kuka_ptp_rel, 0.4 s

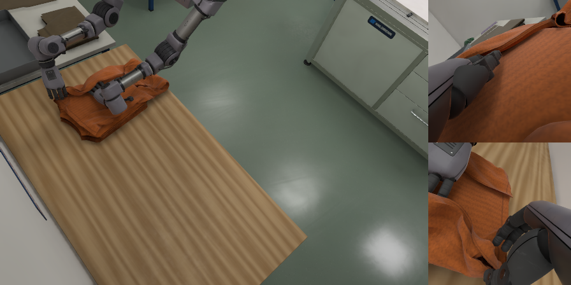R joints 39 -8 58 21 -85 -65, 606 -129 108, -5 -13 -99, 34 93 -14, 34, tips 15 22 125, 23 71 125, 5 72 125, -13 71 121, -33 72 110. L joints 26 -13 56 42 -90 -96, 458 -15 20, -10 -28 -95, 18 94 -29, 30, tips 56 -104 74, 30 -143 97, 5 -155 101, -20 -145 97, -44 -122 85. Torso joints 559. Base. Camera 1062 896 1362, -50 -24 -84, -63 76 16

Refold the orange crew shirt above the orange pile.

R: PTP_REL {A1 -0.29, A2 0.21, A3 0.60, A4 0.16, A5 -0.33, A6 -0.03}
R: GRIP(20.4)
R: SET_thumb({thumb_x -0.1, thumb_y 8.7, thumb_z 0.8})
R: SET_index({index_x 0.1, index_y -6.3, index_z 0.1})
R: SET_middle({middle_x 0.0, middle_y -7.5, middle_z 0.1})
R: SET_ring({ring_x -0.1, ring_y -6.4, ring_z 0.0})
R: SET_little({little_x 1.9, little_y -7.6, little_z 0.0})
L: PTP_REL {A1 0.03, A2 0.02, A3 -0.05, A4 0.02, A5 0.01, A6 -0.02}
L: SET_middle({middle_x 0.0, middle_y 0.2, middle_z 2.3})
